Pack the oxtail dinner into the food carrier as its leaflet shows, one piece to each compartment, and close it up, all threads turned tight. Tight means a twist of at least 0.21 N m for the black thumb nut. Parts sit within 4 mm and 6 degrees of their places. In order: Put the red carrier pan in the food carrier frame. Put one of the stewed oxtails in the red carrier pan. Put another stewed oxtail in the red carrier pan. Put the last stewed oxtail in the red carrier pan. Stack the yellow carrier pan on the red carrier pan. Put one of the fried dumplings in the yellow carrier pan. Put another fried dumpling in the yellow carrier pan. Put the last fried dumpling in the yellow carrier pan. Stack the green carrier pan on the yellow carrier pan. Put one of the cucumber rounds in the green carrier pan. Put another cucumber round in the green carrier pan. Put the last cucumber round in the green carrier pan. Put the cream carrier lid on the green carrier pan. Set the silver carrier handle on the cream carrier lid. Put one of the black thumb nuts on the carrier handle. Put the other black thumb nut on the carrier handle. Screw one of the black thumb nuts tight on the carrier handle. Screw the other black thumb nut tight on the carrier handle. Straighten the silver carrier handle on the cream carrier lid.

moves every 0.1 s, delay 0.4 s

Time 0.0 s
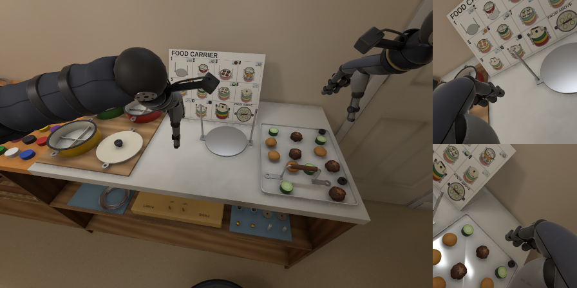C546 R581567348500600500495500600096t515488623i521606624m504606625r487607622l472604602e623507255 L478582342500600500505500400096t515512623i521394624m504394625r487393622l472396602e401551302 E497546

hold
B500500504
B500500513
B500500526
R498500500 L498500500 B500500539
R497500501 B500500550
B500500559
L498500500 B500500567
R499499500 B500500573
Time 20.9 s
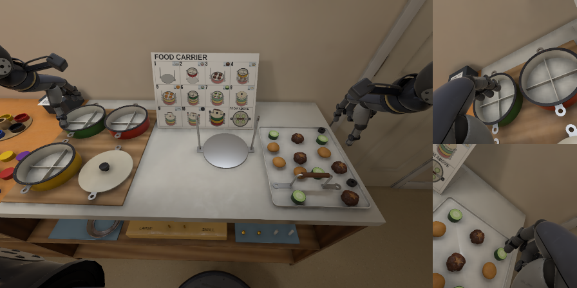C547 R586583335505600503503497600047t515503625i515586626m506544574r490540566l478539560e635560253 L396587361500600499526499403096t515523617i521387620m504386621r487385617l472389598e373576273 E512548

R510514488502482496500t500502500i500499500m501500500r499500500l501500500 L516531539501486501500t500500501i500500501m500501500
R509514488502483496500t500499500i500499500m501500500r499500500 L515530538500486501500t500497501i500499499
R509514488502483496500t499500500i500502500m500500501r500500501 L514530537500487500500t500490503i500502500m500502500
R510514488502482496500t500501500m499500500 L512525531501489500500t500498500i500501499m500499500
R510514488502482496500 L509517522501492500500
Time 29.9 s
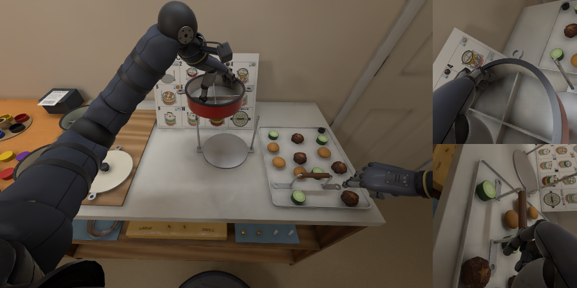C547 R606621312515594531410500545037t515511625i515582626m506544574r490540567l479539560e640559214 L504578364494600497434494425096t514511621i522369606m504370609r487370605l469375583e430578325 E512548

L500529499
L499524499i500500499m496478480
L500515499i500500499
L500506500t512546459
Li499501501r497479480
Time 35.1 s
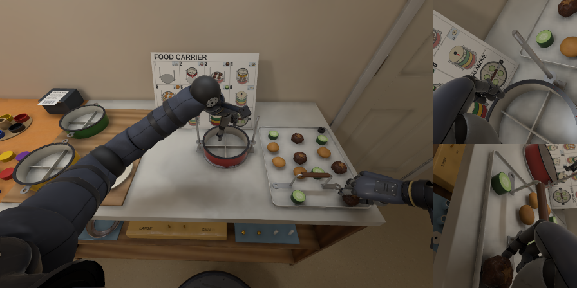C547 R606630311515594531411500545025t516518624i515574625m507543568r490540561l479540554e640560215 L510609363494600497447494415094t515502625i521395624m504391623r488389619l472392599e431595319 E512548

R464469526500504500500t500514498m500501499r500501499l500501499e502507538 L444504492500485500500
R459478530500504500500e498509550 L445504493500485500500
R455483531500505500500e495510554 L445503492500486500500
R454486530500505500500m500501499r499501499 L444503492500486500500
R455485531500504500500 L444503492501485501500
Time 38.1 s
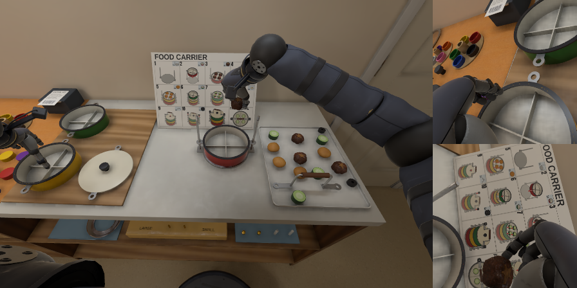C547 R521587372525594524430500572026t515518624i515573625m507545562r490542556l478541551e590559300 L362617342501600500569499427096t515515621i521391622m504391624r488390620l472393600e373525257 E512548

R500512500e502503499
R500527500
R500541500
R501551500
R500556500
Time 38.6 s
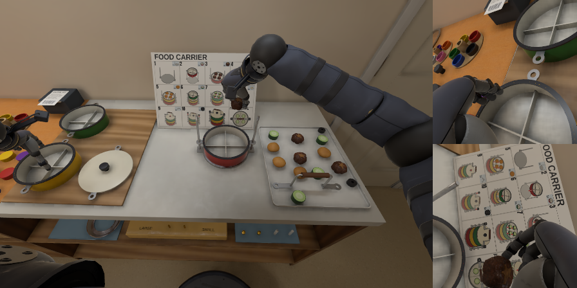C547 R520587372525594524430500572026t515518624i515573625m507545562r490542556l478541551e590559300 L361618342500600500569500427096t515515621i521391622m504391624r488390620l472393600e372525257 E512548

R500556500
R500548500e499522495
R500539499e499517496
R500528499e498513497
R500520499
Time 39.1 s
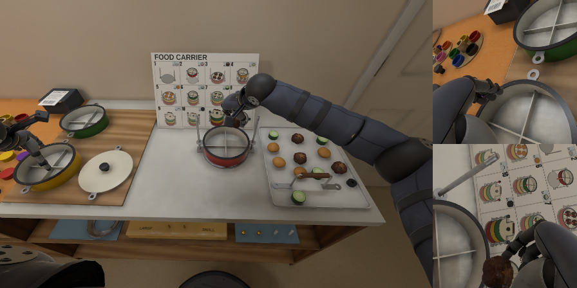C547 R521610373525594524430500572026t515518624i515573625m507545562r490542556l478541551e591571298 L361618342500600500569500427096t515515621i521391622m504391624r488390620l472393600e372526257 E512548

R500509500
hold
hold
hold
hold
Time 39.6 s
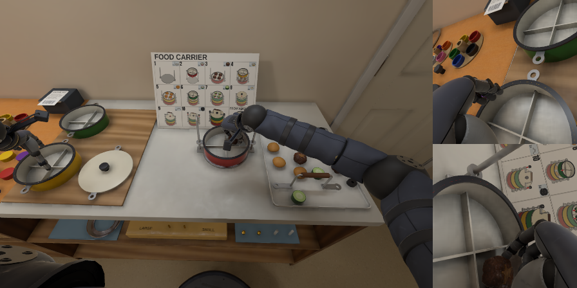C547 R520629373525594524430500572026t515518624i515573625m507545562r490542556l478541551e590580296 L361618342500600500569500427096t515515621i521391622m504391624r488390620l472393600e372525257 E512548

hold
R501499500
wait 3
Rt500508499i501492499
Rt500501500i500499500
Rt500499500i500501500
Rt500498500i500502500
Rt500497500i500502500
Rt500498500
Ri500501500
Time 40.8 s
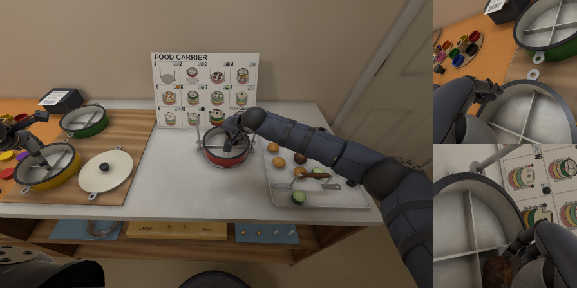C547 R521630373525594524430500572027t515517624i515574625m507545562r490542556l478541551e590580296 L361618342500600500569500427096t515515621i521391622m504391624r488390620l472393600e372525257 E512548

Rt500501500i500501500m500499504r500499502l500500502
R500494500500502500500i500501500m500498507r500498506l500499503
R500482500500504501500i500501500m500498507l501498506
R500467500500507501500m500500506
R500455500499510501500m500500505r500500502l500500503
R499447500499511501500r500500502l500500502
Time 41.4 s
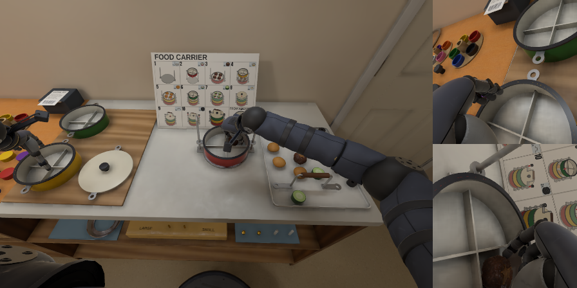C547 R521630373525594524430500572032t515514624i515577625m507545563r490542557l478541551e590581296 L361618342500600500569500427096t515515621i521391622m504391624r488390620l472393600e372526257 E512548

R500445501499512501500r500500502l500500502e494469509
R502445501499512501500r500500502
R508446501500512501500r500500502
R519457501500512501500
R536478502499512501500
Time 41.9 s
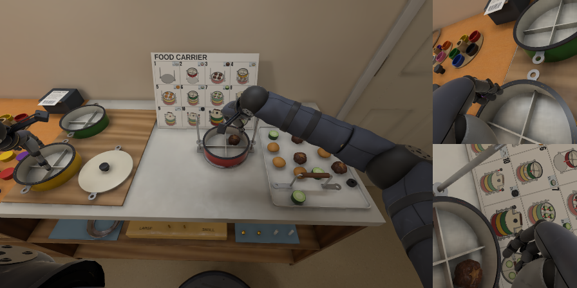C547 R521611373526595520441499581031t515515624i515578625m507543573r490540563l478540558e589573299 L361618342500600500569500427096t515515621i521391622m504391624r488390620l472393600e372526257 E512548

R549499504499512501500
R552514504499512501500
R551522504499512501500e526509486
R549525503499512501500e525509485
R549524503500512501500
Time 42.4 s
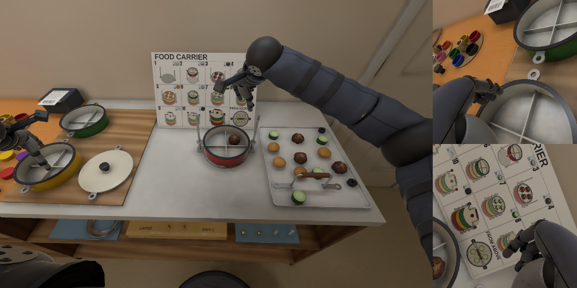C547 R529587373527595513461499592031t515515624i515578625m507543574r490540566l478540559e591560300 L362618342500600500569500427096t515515621i521391622m504391624r488390620l472393600e373525257 E512548

R549524503500512501500
R549524504500513501500
R549526503499512501500
R546528503499510501500
R540532503500506500500e513510486
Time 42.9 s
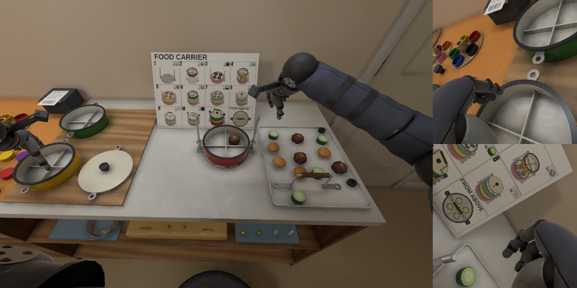C547 R557598374527596505483500599031t515515624i515578625m507543574r490540566l478540559e604565292 L361618342500600500569500427096t515515621i521391622m504391624r488390620l472393600e372525257 E512548

R530532502
R517526500500501500500
R506517500
R501508500
hold
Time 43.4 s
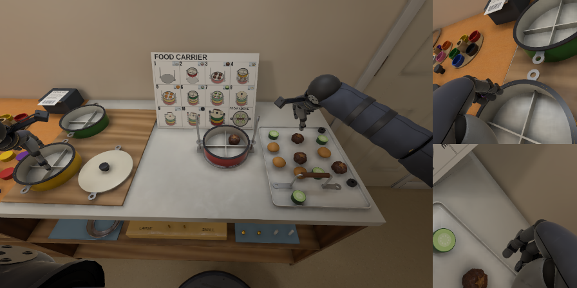C547 R581613376526597499502500600031t515515624i515578625m507543574r490540566l478540559e612572284 L361618342500600500569500427096t515515621i521391622m504391624r488390620l472393600e372525257 E512548

hold
hold
R500506500t500496500i500504500
R500513500
R500519500t500497500
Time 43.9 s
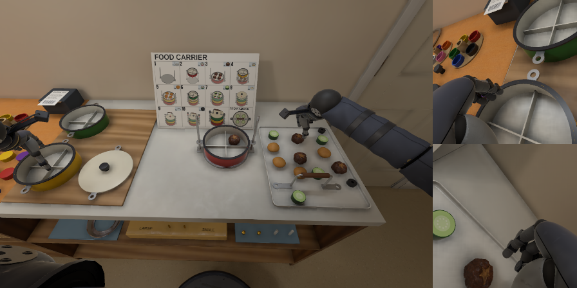C547 R586621376526597499503500600031t515515624i515578625m507543574r490540566l478540559e614575282 L361618342500600500569500427096t515515621i521391622m504391624r488390620l472393600e372526257 E512548

R500520500
R500517500
R500512500
R500506499
hold
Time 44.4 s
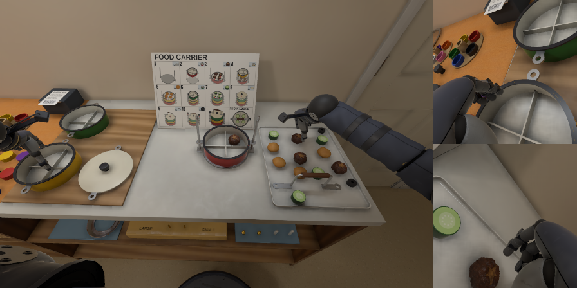C547 R586626376526597499503500600036t515512624i515582625m507543574r490540566l478540559e613577282 L361618342500600500569500427096t515515621i521391622m504391624r488390620l472393600e372526257 E512548

R500500500
hold
Rt500505500i500496500
Rt500512500i500489500
Rt500505500i501496500
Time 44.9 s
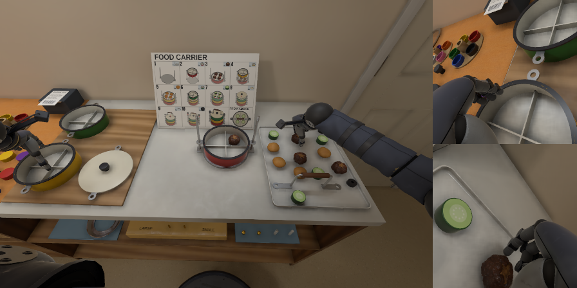C547 R586632376526597499503500600036t515511624i515582625m507543574r490540566l478540559e612580281 L361618342500600500569500427096t515515621i521391622m504391624r488390620l472393600e372526257 E512548

Ri500499500
Rt500504499i501494499
Rt501510498i501488498m500500498r500500497l501500498
R500498500t501514497i502484497m500500497
R500488500500502500500t501514498m500500497r500500497l501500497
R500474500501505500500t501514498m500500497r500500497
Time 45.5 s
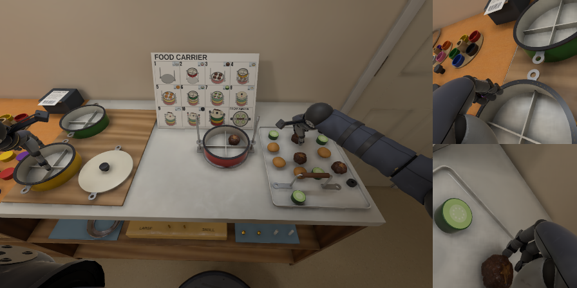C547 R586632376526597499503500600028t515517624i515576625m507543574r490540566l478540559e612580281 L361618342500600500569500427096t515515621i521391622m504391624r488390620l472393600e372526257 E512548

R499460500501508500500m500500497l501500498e500482507
R498452499500510500500m500500497r500500497l500500498e498477510
R492449498499511500500e494476512
R485451496499511500500m500500497r500501497l500500498
R475457493500511500500
R465465490500511499500m500500497r500501498l500501498
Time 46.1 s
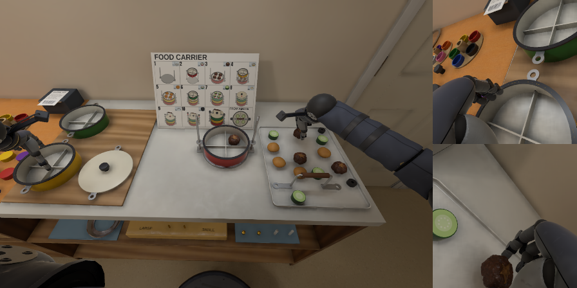C547 R586622376526597498510499600025t515519624i516574625m507543569r490540561l479540556e612576283 L361618342500600500569500427096t515515621i521391622m504391624r488390620l472393600e372526257 E512548

R457473487499511499500
R453480486499511500500
R452483486500511500500m500501499r500501499l500501499e468489519
R452485486500511500500e466487518
R452484485499510500500e465478517
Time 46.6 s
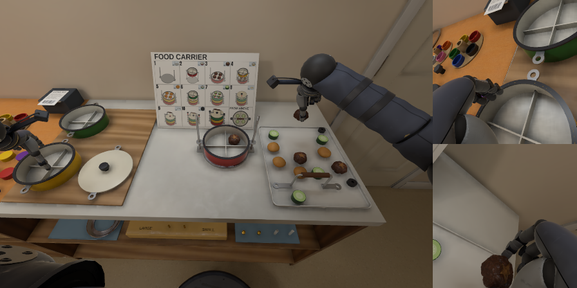C547 R575597373524597493530499595024t515519624i516574625m507543565r490541558l479540553e606565291 L361618342500600500569500427096t515515621i521391622m504391624r488390620l472393600e372525257 E512548

R452485485499510500500m500501499r500501499e464470514 Le501498502
R452484486500511500500e462463511
R452485486500511500500e459463508
R454491486499508500500e459469505
R457498486499505500500e463474502
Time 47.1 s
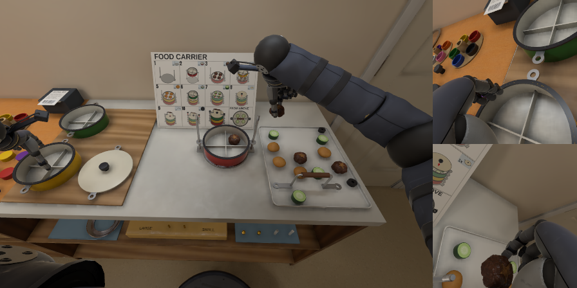C547 R549588365522597488548500588025t515519624i516574625m507544563r490542557l478542551e589557300 L361618342500600500569500427096t515515621i521391622m504391624r488390620l472393600e372525257 E512548

R472507491e476483500
R488512496500501500500e489491499
R498510499e498497499
R500503500
hold
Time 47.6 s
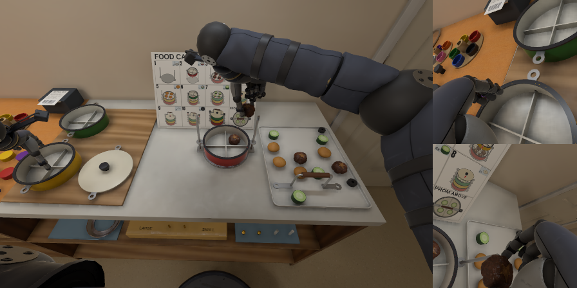C547 R524583357521597484562500578025t515519624i516574625m507545562r490542556l478542551e568540304 L362618342500600500569500427096t515515621i521391622m504391624r488390620l472393600e373525257 E512548

hold
hold
hold
R501513500
R500529500t502514498r499501500
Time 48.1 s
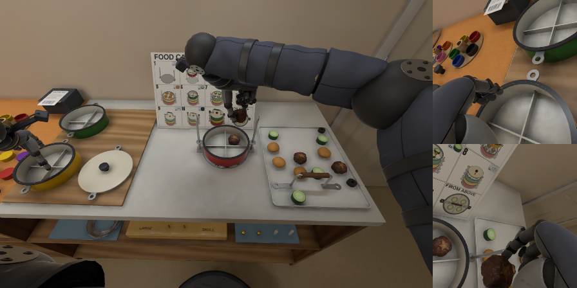C547 R520586356520597484563500578025t515519624i516574625m507545562r490542556l478542551e565538304 L361618342500600500569500427096t515515621i521391622m504391624r488390620l472393600e372525257 E512548

R500544500
R500552500
R500556500e502538502
R500555500e499541501
R500548500e498540499
